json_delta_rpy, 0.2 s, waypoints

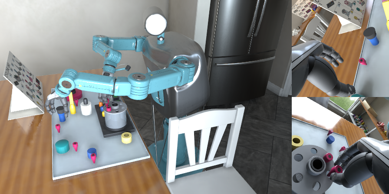R 485 128 168, 4 2 -100, 70 72 4, 16, tips 15 30 124, 21 61 125, 4 61 125. L 719 162 167, 0 1 -100, -70 72 1, 61, tips 15 -9 125, 22 -84 125, 4 -84 126. Base. Camera 728 1234 804, -33 -81 -49, -92 38 0

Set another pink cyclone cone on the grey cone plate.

{"right": {"position": {"x": -0.1, "y": 0.3, "z": -24.7}, "rotation": {"roll": -0.1, "pitch": 0.0, "yaw": 0.0}, "grip": 0.00, "thumb": {"thumb_x": 0.5, "thumb_y": 5.5, "thumb_z": -1.0}, "index": {"index_x": 0.0, "index_y": -4.0, "index_z": -1.0}, "middle": {"middle_x": 0.1, "middle_y": -2.9, "middle_z": -1.0}}, "left": {"position": {"x": -0.1, "y": -0.2, "z": -0.2}, "thumb": {"thumb_x": 0.0, "thumb_y": 0.2, "thumb_z": 0.0}, "index": {"index_x": 0.0, "index_y": -0.2, "index_z": 0.0}, "middle": {"middle_x": 0.0, "middle_y": -0.2, "middle_z": 0.0}}, "base": {"forward": 0.6, "left": 0.1, "turn_left": 0.0}}
